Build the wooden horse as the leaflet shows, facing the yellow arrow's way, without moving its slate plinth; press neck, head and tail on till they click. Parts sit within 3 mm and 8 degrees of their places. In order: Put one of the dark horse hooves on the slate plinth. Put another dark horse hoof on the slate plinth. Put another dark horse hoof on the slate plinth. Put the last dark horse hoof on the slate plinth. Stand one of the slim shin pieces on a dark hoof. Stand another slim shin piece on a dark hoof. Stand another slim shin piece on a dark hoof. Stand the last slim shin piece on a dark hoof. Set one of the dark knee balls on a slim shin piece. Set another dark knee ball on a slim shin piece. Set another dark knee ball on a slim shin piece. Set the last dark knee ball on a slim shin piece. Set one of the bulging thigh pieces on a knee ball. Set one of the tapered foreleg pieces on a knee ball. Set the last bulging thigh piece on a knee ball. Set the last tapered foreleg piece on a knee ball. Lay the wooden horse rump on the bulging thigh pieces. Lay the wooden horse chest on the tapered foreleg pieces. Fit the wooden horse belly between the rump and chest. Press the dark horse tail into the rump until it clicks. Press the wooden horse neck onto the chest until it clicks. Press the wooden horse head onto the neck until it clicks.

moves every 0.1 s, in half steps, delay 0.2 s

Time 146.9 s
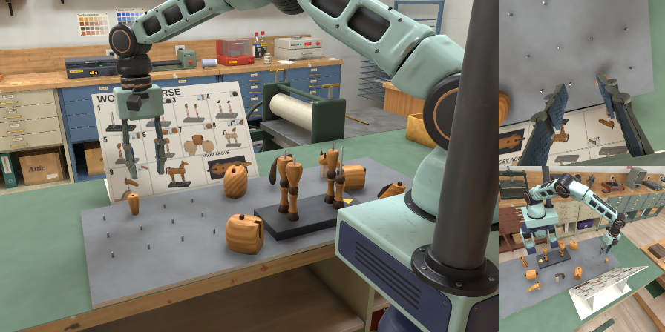C521 R433583474501600498409500459049e513487443

R476532506
R492518503
hold
hold
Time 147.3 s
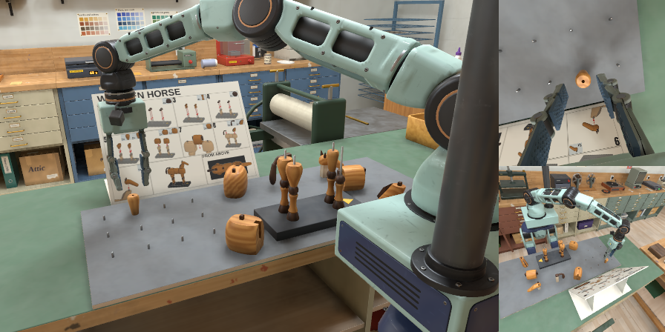C521 R425591475501600499409500459049e504502442

hold
R498520500500500500492
R498540500
R498548500
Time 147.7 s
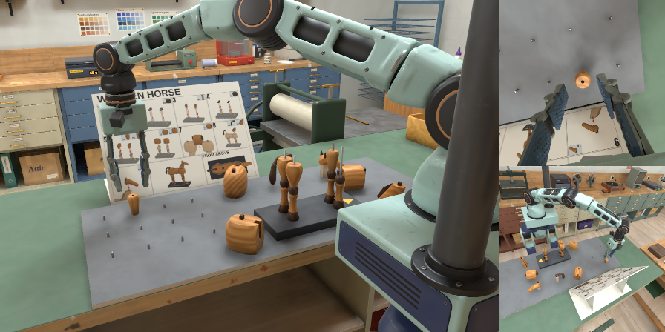C521 R425591475500600499409499459049e504502442

R500538500
R500526500
R500518500
hold
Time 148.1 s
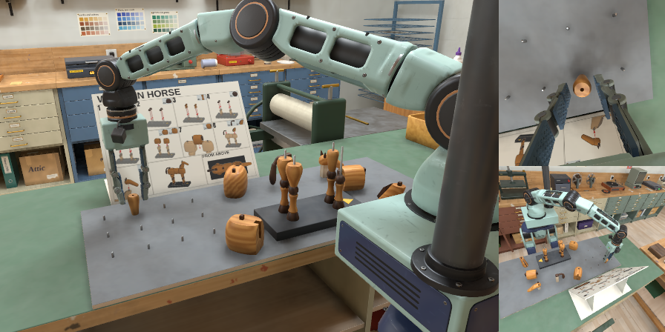C521 R425601475500600499409500459041e502507442

hold
R500500500
hold
R500500500500502500479
hold
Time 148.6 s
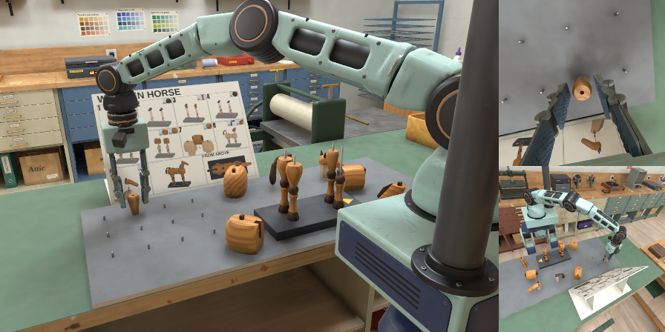C521 R425602475500600499409500459041e502508442

R500500500500500500500
hold
R500500500
hold
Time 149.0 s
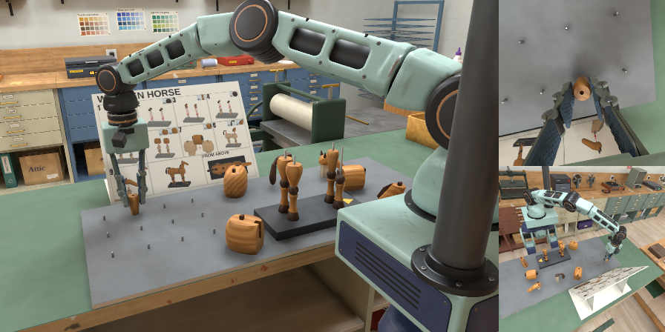C521 R425602475500600499409500459026e502508442

R500496500
R500474500500500500490
R502446500
R518422499e527446506
R538412497
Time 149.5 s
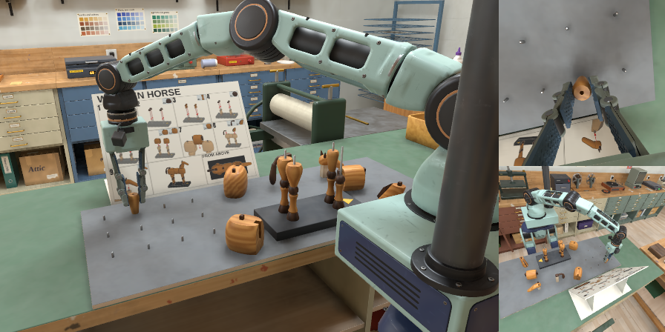C521 R425600476500600499409500459026e502507442

R560418500
R578432496
R592448495
R596456497
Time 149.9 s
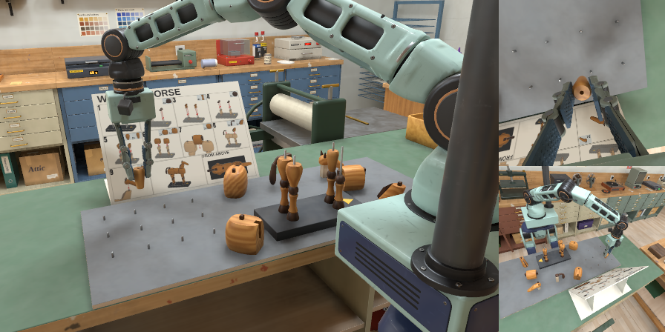C521 R432583475499600500409499459026e511491443

R600464497
R604468494
R602470495
R600470497
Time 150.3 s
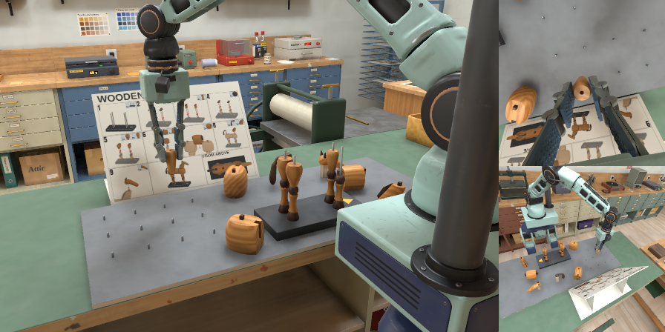C521 R452573475499600500409499459026e528471442

R600472497
R602472497e570454469
R600472495e566458465
R602472497
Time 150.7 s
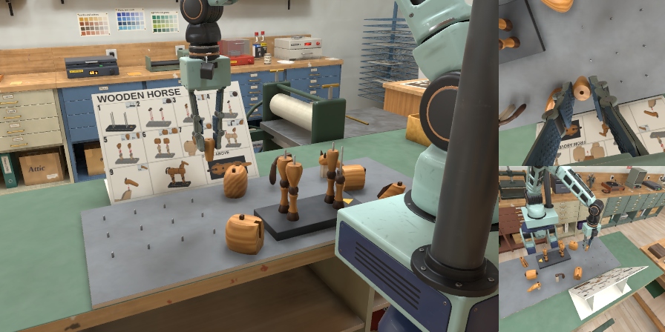C521 R475566474499600500409499459026e544458435

R602470497
R600472495
R602472495
R602470497
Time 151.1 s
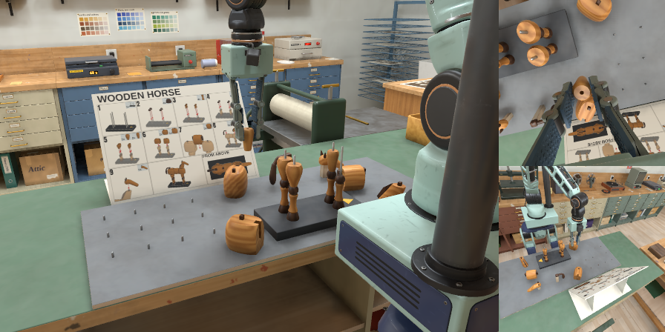C521 R496560473499600500409499459026e558449425

R602470497
R602472497
R604474496
R600482497
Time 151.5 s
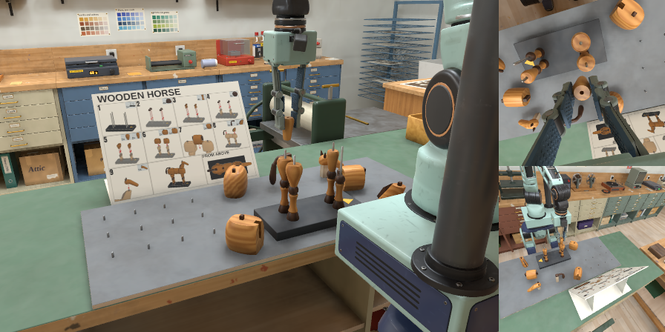C521 R518554472499600500409499459026e566443411

R592500495
R574516497
R544528499
R520530501
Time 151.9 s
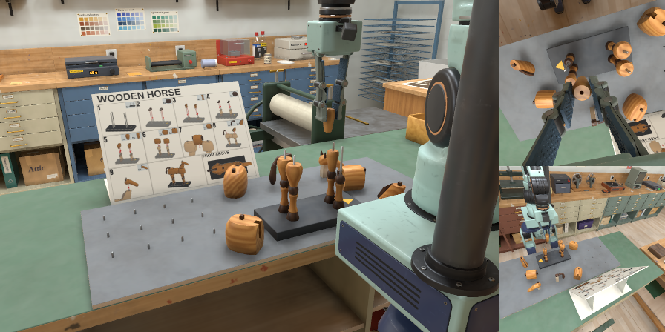C521 R540551471499600499409499459026e569441399

R506520500
hold
R500500500
hold
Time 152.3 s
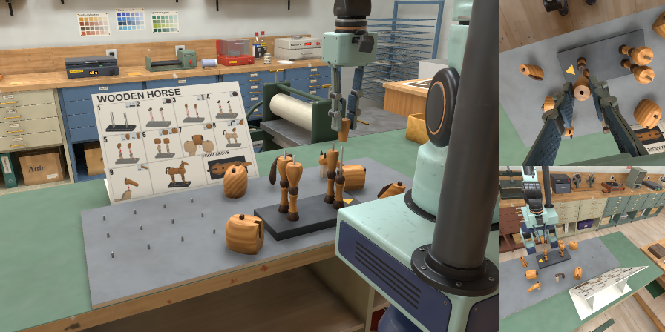C521 R546556471500600499409499459026e570441400

R500502500
R500506500
R500512500502500500500
R500514500
R500516498
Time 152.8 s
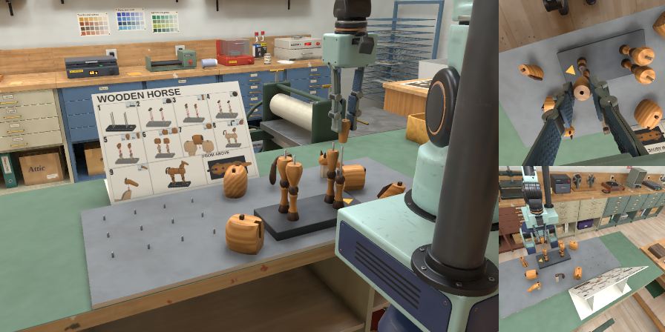C521 R546557471500600499409499459026e570441400

R500520500
R498526500
R498538500
R500548500
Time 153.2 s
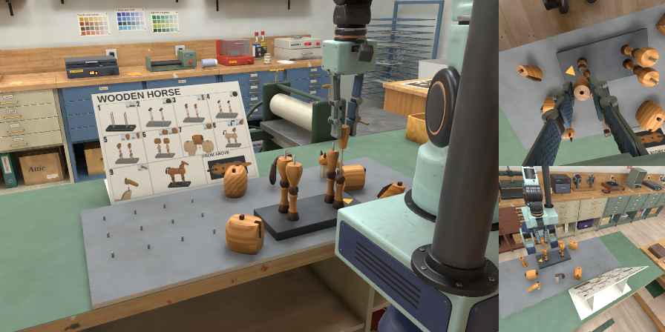C521 R546561471500600500409500459026e570441403

R500550500
R500546500
R500536500
R500524500
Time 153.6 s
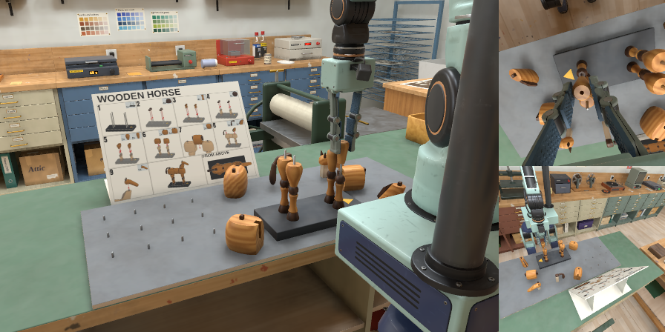C521 R546570471500600500409500459026e570442409

R500514500
R500508500
R500504500
hold
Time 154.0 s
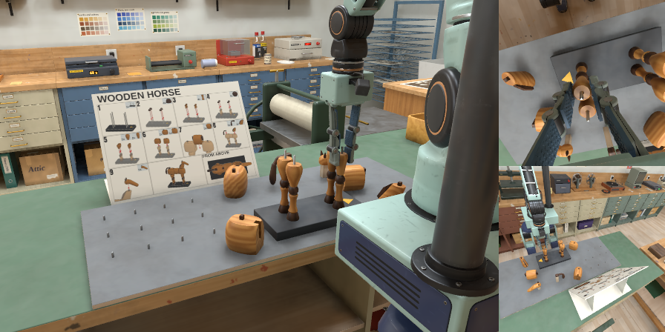C521 R546576471500600500409500459026e570443414

hold
R500500500500500500540
R500500500500500500540
R500500500500500500540
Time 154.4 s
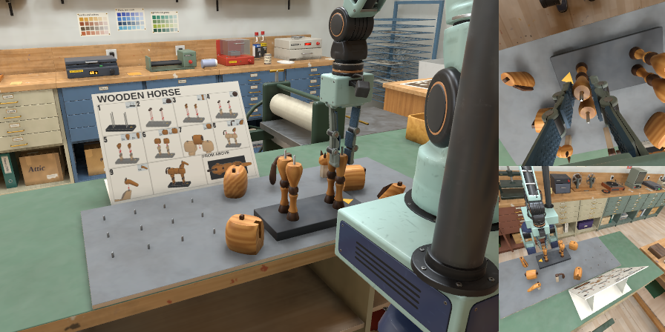C521 R546576471500600500409500459026e570444415

R500500500500500500540
hold
hold
hold
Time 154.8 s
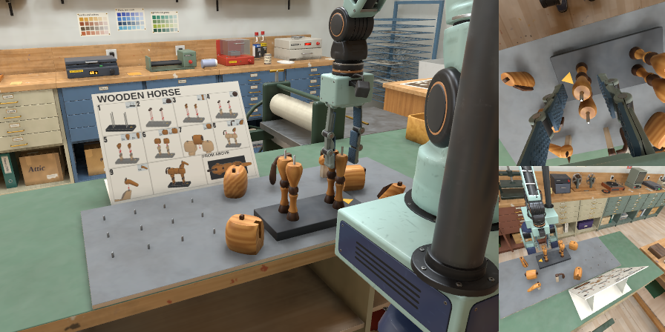C521 R546576471500600500409500459058e570444415

hold
R500494500
R498472500500502500500
R494448504500506500500
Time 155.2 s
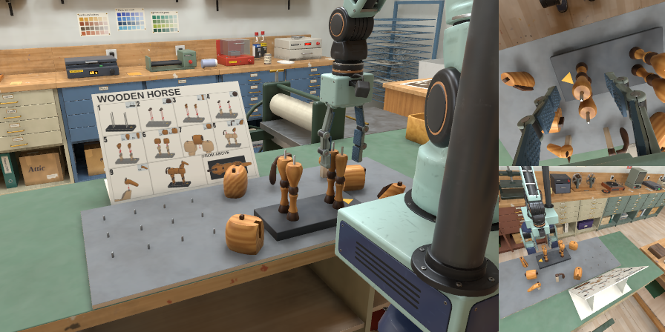C521 R546576471500600500409500459073e570443414

R475434514500514500500
R452432528498520500500
R429458541498520498500
R413490550498520500500
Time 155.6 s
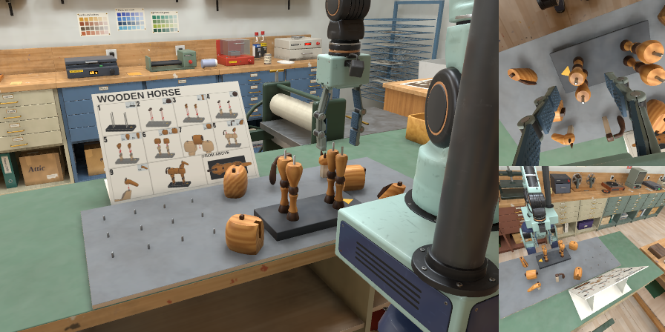C521 R542565473500600500406500466073e570442408

R410514553500520500500e484526583
R411524551500520500500
R411532551500522502500
R411538551502522502500
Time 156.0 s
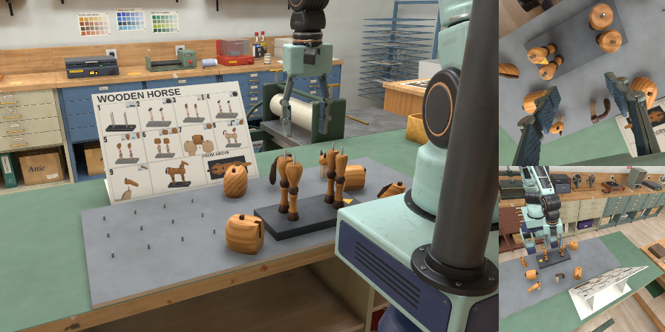C521 R524563483501600499402501480073e567445420

R413542550502520502500
R413542548502520502500
R413542550502520502500
R417542548502520502500
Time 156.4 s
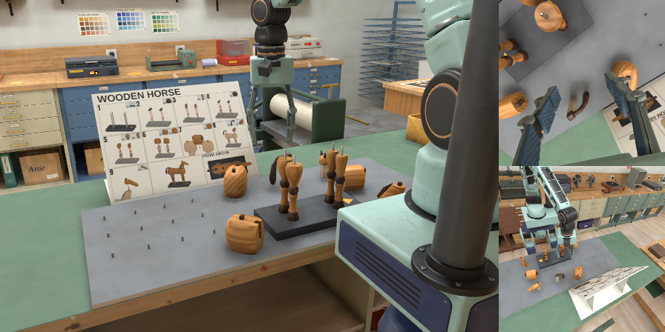C521 R503572495501600498400501498073e555458441

R427542541502518502500
R440544534502516502500
R462540523502512502500
R481534513502510502500
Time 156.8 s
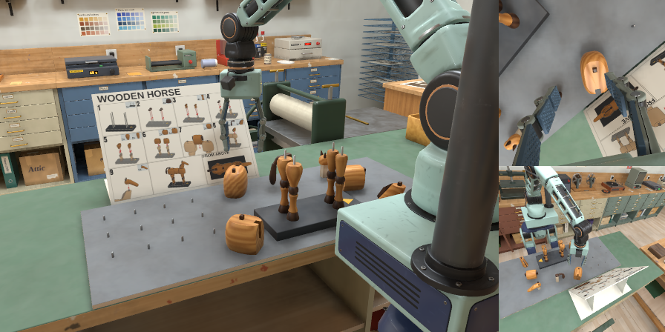C521 R489580503501600498401501511073e545467449

R492520505
hold
hold
hold
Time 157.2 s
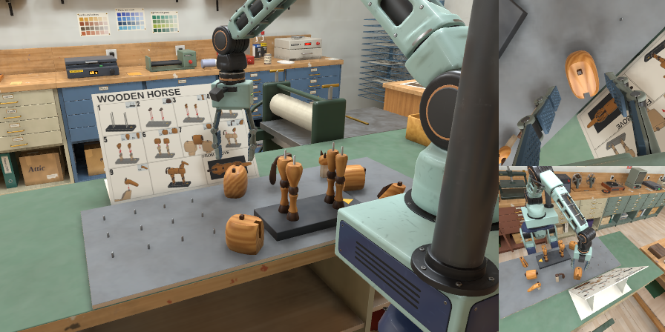C521 R484586505500600499401500517073e540474452

R500526502
R500552502
R500564500
R500560500
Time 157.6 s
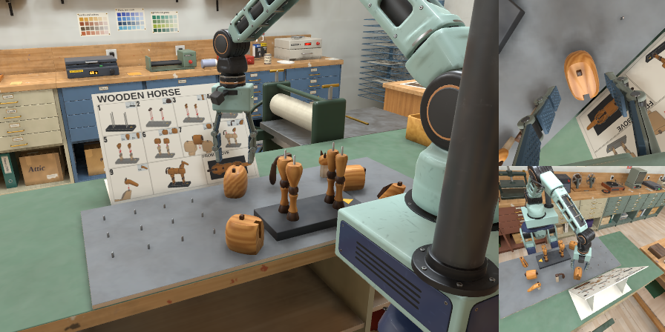C521 R485589506500600499401500516073e540474453

R500554498
R500546498
R500532500
R500522502
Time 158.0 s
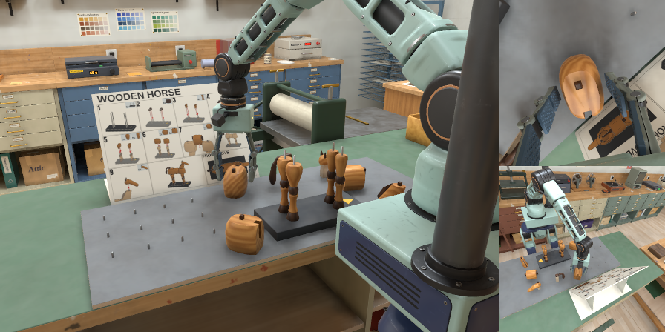C521 R484602506500600499401500516073e537481456

R500510500
hold
R502500500
hold
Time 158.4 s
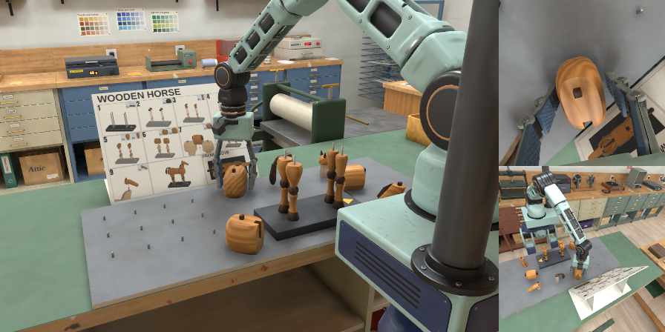C521 R484606506500600499401500517073e536483458

hold
hold
R500500500500500500480
hold
hold
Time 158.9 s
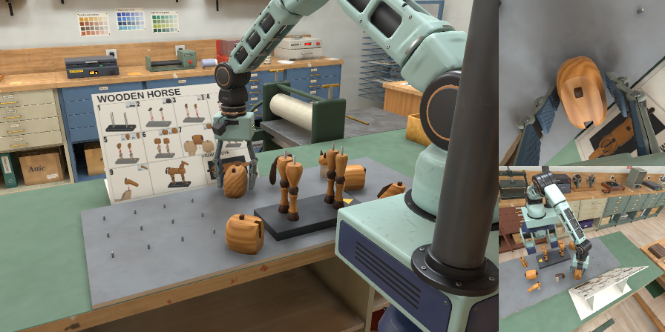C521 R485606506500600499401500517073e536483458

hold
R500500500
hold
R500486500500502500500e508494499
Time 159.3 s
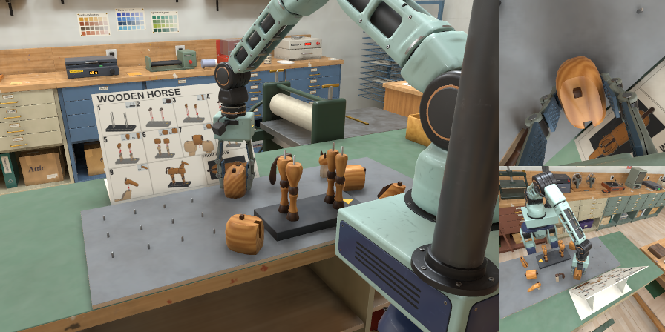C521 R485606506500600499401500517059e536483458

R500462498500508500490e511480491
R506436494500518500500e514460477
R511414483500528500500e517444463
R518408473500532500500e523436454
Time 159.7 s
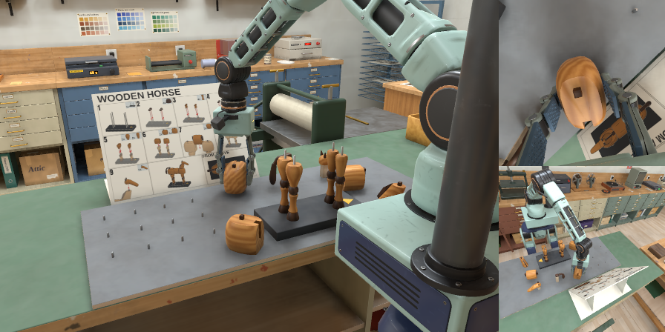C521 R485599505500600499403500523059e538479455

R527410462500534500500
R535420451498534498500
R538426445498534498500
R542432439498536498500
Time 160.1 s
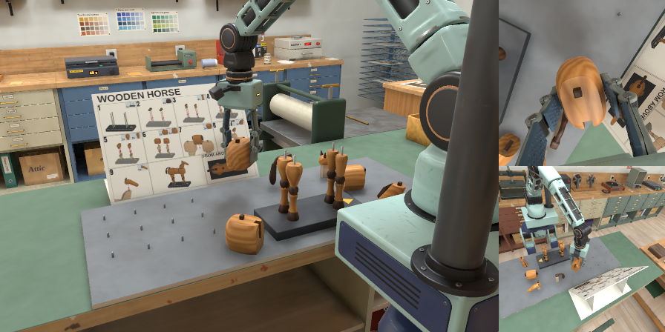C521 R490582499499600500410499544059e542468447

R545438435498536500500
R547446434498534500500
R549448434498534498500
R549450430498534498500
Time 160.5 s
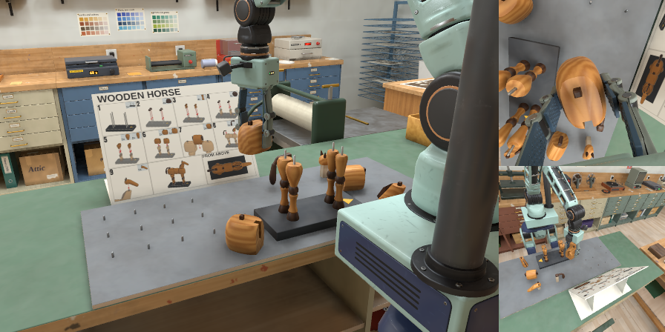C521 R499568485499600500425499566059e549454432

R549452428498534498500
R549464430498532498500
R546486437498528498500
R533508454498524498500
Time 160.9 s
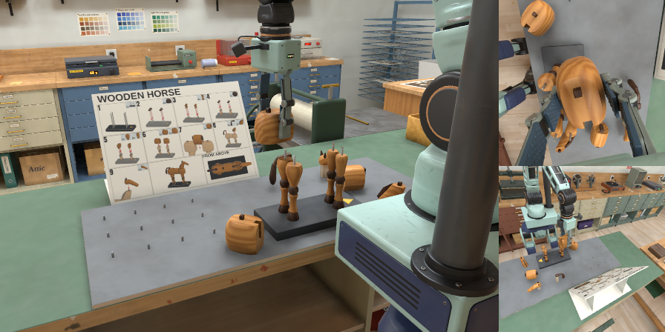C521 R510557470499600500444500583059e558445414

R518522475498518498500
R505522492500510500500
R502512500500504500500
hold
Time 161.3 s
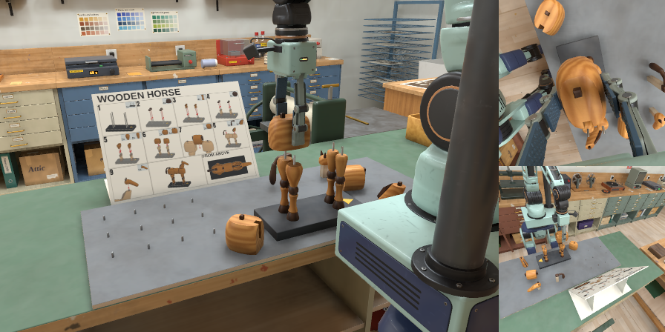C521 R516560462500600499458501591059e563442405

R500498500
hold
R498502500
R500506500
R500510500
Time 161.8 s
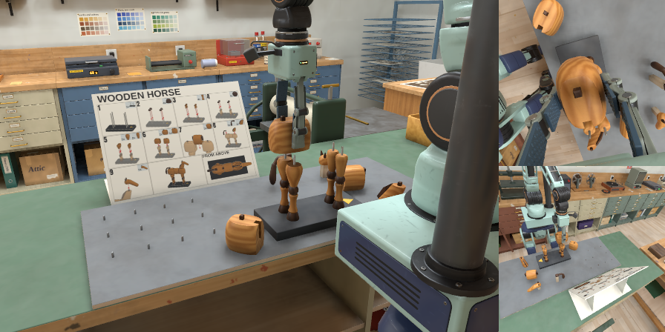C521 R516560462500600499459501591059e562442405

R500510500
R500510500
R500510500
R500510500
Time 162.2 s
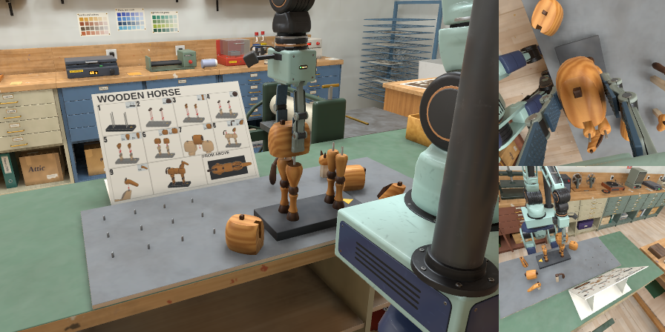C521 R516563462500600499459501591059e562442407

R500510500
R500510500
R500510500
R500510500
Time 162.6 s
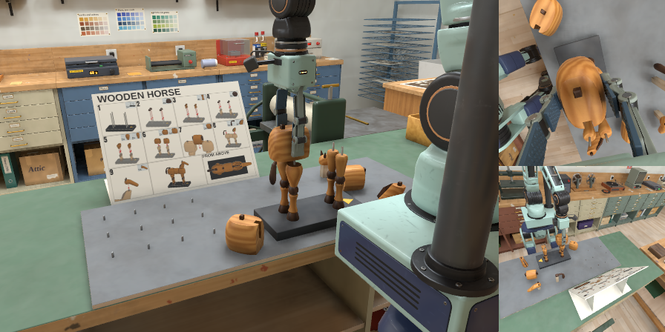C521 R516565462500600499459501591059e561443408

R502510500
R502506500
R500502500
hold
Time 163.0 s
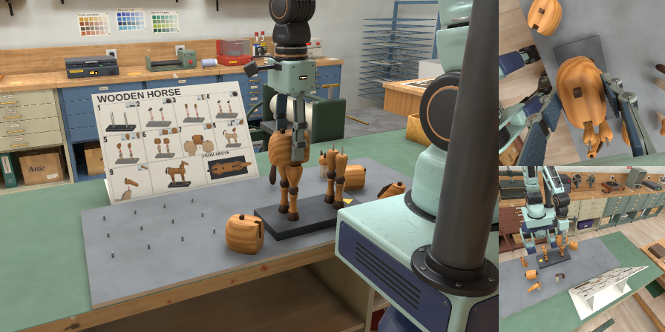C521 R516568462500600499459501591059e560443409

hold
R500500500500498500514
hold
hold
hold
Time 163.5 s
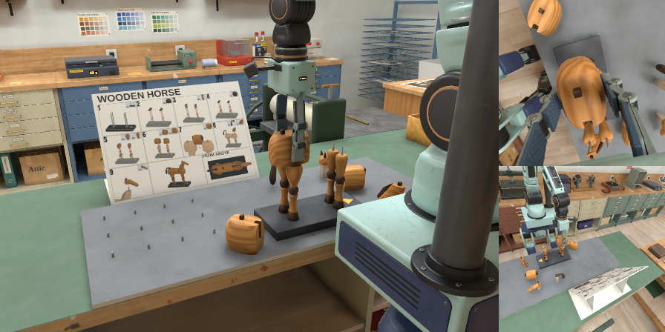C521 R516568462500600499458501591064e560443410

hold
R500486498500496500500
R500470498500490500500
R500462498500480500500
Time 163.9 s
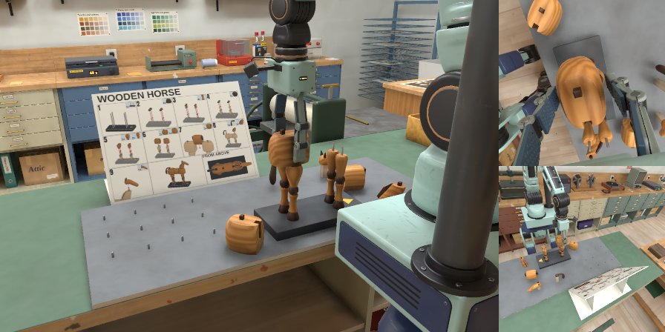C521 R516568462500600499458501591073e560443410

R498462500500468500500
R496462498500464500500
R496466494500464500500
R491466491500462500500
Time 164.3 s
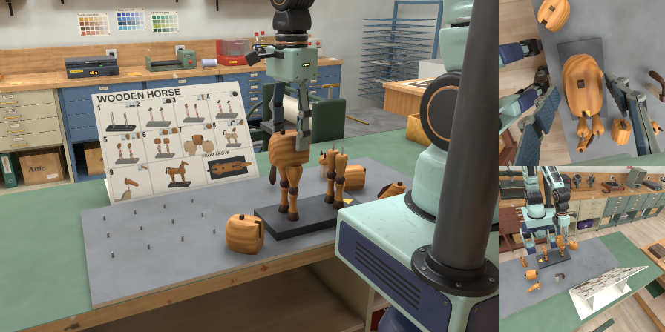C521 R516560462500600499445500583073e562442405

R487468489500462500500
R483476483500462500500
R478484480500464500500
R476492476500464500500
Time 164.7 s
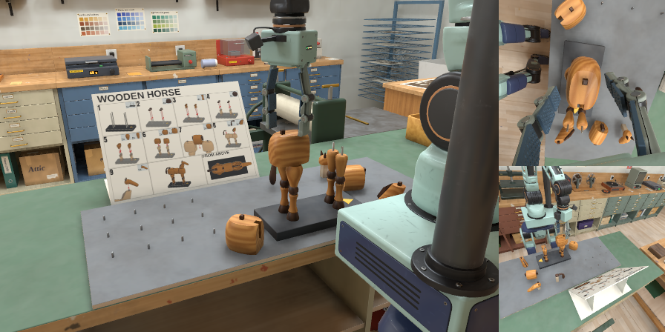C521 R514552460500600500422500562073e565441400

R474500476498464498500
R476508476498464498500
R476512478500462500500
R476516478500462502500
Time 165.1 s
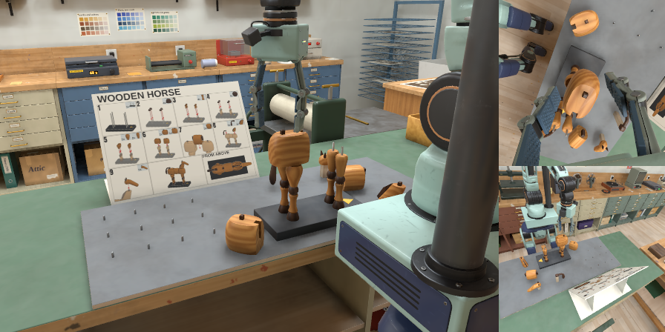C521 R509551455500600499409500541073e564441400

R476518476500462502500
R478520478500464500500
R478520480500464500500
R478522480500464500500
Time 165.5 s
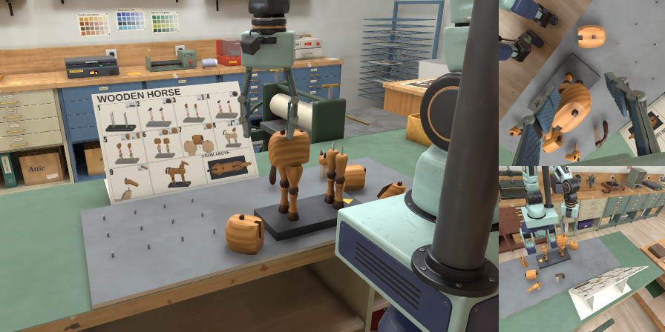C521 R504554450500600499401500513073e563441401

R480524479500462500500
R483526481500462500500
R483526483498464500500
R483528485498464500500
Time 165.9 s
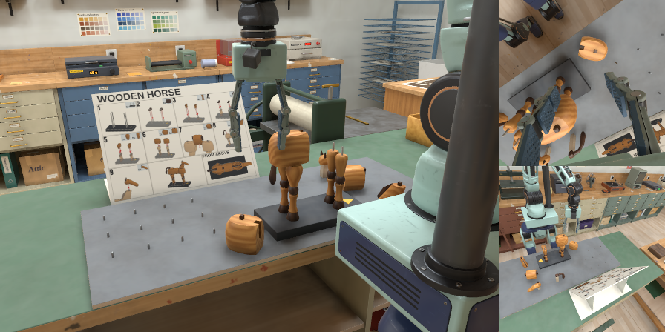C521 R499559445500600500401500486073e560442403

R485530485500462502500
R487532485500462502500
R487532487500462500500
R489532491500464500500
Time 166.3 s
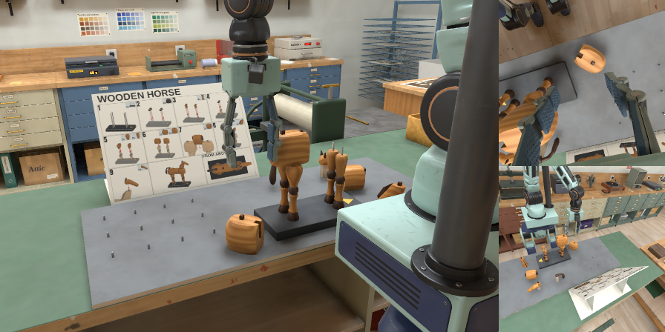C521 R496565442500600499409500459073e557443406

R491534491500464500500
R493534490500464500500
R491534493500464502500e488510529
R494536494500462502500
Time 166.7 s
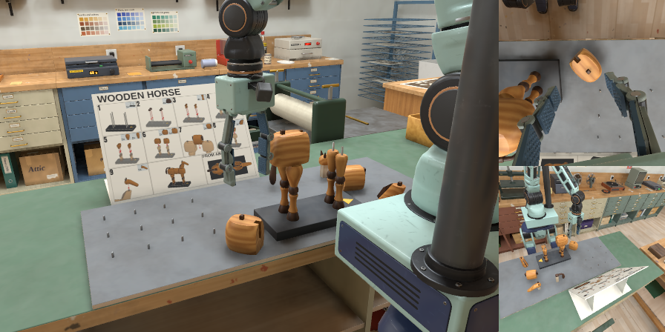C521 R494572439501600499424500435073e553445411

R498536498500462500500
R498532498500468500500
R498528498500470500500
R498522498500476500500
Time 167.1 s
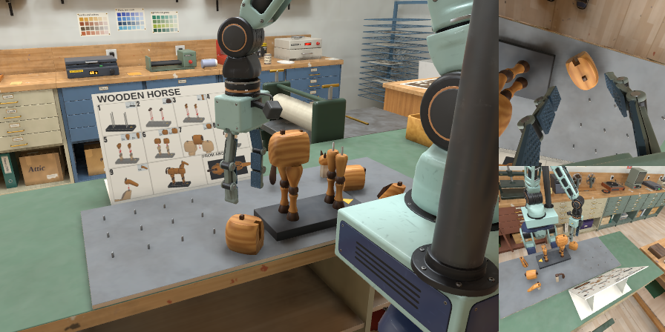C521 R492580438500600499445500416073e550447417

R500516498500484500500
R500508500500492502500
R500502500
hold
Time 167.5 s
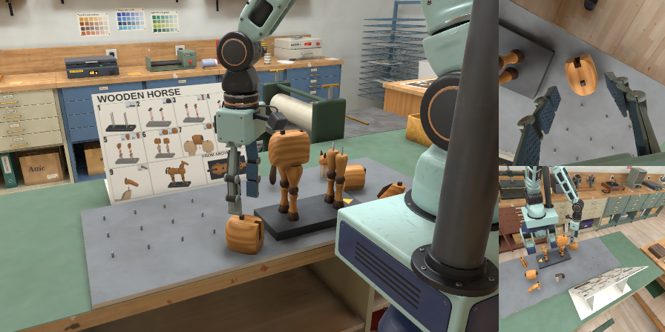C521 R492585438501600499461499408073e547449421

hold
R500526500
R500552500
R500562500
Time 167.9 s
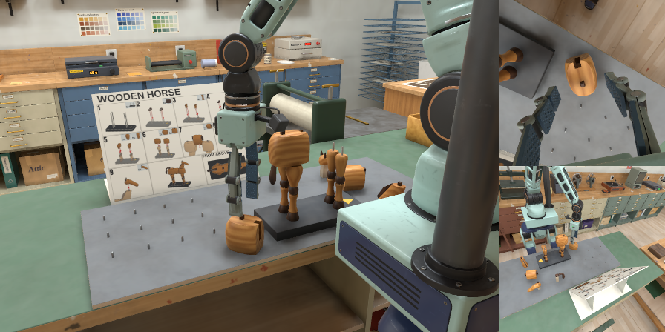C521 R492586438500600499463499407073e548449421

R500560500
R502552500
R500544500
R500532500502500500500
